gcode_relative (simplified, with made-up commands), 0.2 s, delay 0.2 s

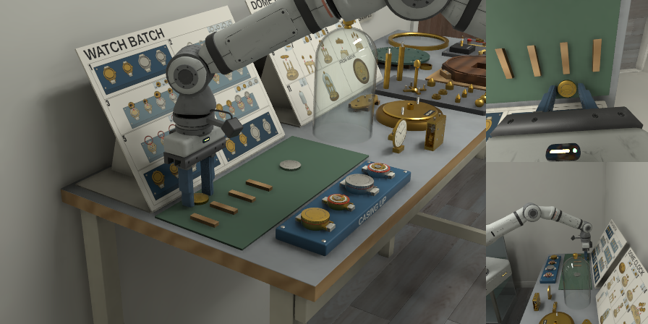R 580 487 17, -1 -1 -100, -29 96 0, 44. Camera -326 1073 565, 73 -55 -41, -61 -80 -1

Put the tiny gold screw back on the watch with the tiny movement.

G91 G1 X-0.2 Y0.2 Z0.6 A0.0 B0.2 C0.0 S5.6
